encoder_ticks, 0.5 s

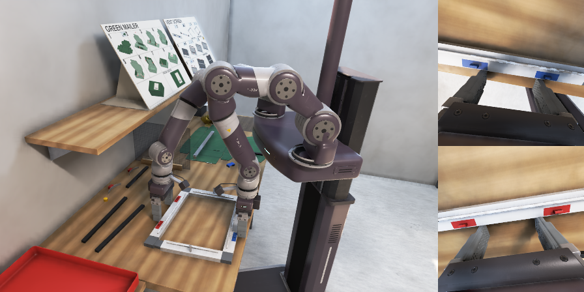R joints -28 70 7 68 -1 34 53, 504 44 16, 2 0 -100, 42 91 1, 86. L joints -9 47 29 131 0 -27 165, 239 163 20, -2 0 -100, -40 -92 0, 86. Torso joints 824. Base. Camera 490 896 681, -18 -88 -44, -98 18 4
1731,2847,2129,2817,2042,2435,2654,86,1949,2582,2382,3544,2051,1743,3923,86,824,0,0,2048

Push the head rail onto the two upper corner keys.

1717,2828,2141,2845,2053,2420,2652,86,1943,2581,2375,3537,2048,1750,3924,86,824,0,0,2048
